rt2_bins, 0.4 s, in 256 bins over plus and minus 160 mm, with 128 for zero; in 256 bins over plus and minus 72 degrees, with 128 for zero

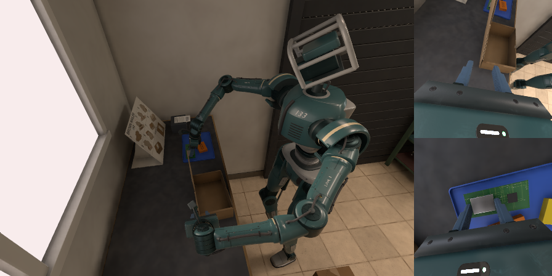R 550 -316 33, 28 -2 -96, -11 -99 -1, 51. L 586 229 200, -2 -76 -65, -100 3 0, 44. Base. Camera 610 671 944, -13 -76 -64, -97 22 -6

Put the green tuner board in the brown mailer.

0 128 128 133 128 128 128 150 128 128 128 128 128 128 153 128 128 128
